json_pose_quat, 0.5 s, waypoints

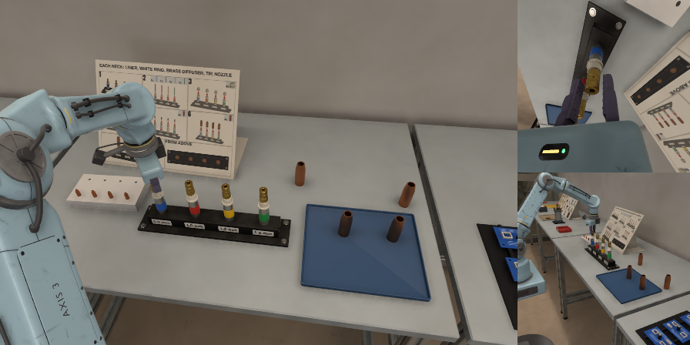R 607 121 146, 0 0 -100, 87 50 0, 30. Base. Camera 48 -173 717, 71 6 -70, 6 -100 -3
{"arm": {"position": [0.607, 0.121, 0.146], "rotation": [0.001, 0.501, 0.865, -0.002], "gripper": 0.030}, "base": [0.000, 0.000, 0.000]}

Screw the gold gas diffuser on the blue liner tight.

{"arm": {"position": [0.593, 0.130, 0.146], "rotation": [-0.001, -0.037, 0.999, -0.001]}}
